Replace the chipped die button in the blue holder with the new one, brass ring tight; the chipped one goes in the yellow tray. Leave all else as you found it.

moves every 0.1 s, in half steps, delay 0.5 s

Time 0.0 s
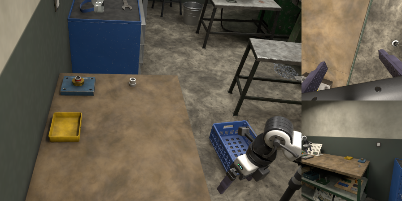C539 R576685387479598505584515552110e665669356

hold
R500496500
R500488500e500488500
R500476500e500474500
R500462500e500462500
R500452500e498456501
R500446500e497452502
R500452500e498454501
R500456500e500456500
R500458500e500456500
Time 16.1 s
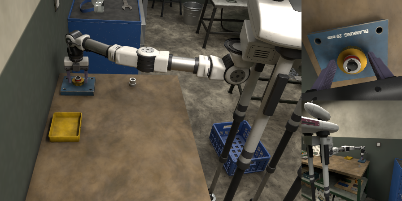C539 R427726559500600499600500503068e509665520

R500500500500618500500
R501500502500618500500
R500500500502610499500
R500502500500570500500
R500502500500528500500
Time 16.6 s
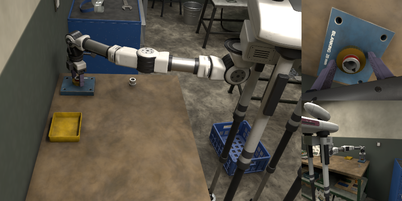C539 R427725558499600501553501415068e509665519

R500500500
R500500500500500500460
R500500500500500500460
R500500500500500500460
hold
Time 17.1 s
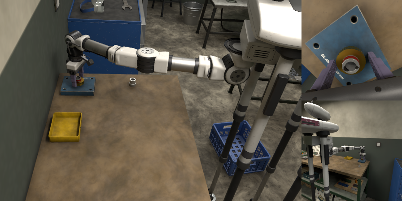C539 R427726559499600501472501404068e509665519

R499500498500498500460
R499500498500500500490
R499500498500500500490
R499500498500500500490
hold
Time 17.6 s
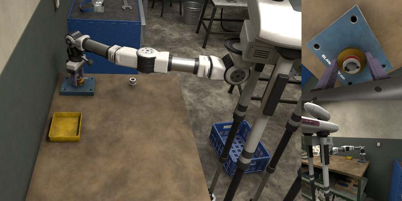C539 R427726559500600501471501404057e509665519

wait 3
R499500498498454501500
R499498498497406500500
R499498498497384500500
R499498498497382500500
R499498498497382500500
R499498498497382500500
R499500498497382500500
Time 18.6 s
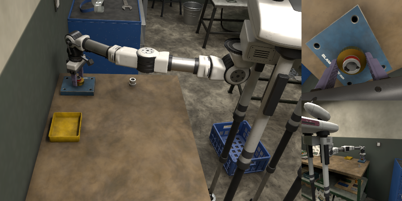C539 R427726559499600501482501402057e509665519

R499500498497382500500
R499500498497382500500
R499500498497382500500
R499500498498382501500
R499500498500382500500
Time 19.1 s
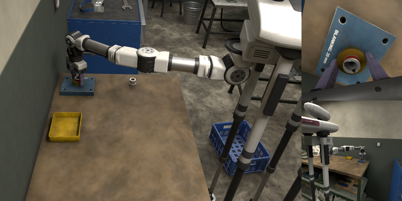C539 R427726559499600501575501434057e509665519

R497500500498382501500
R497500500498382501500
R497500500498382501500
R496500498498382501500
R496500498498382501500
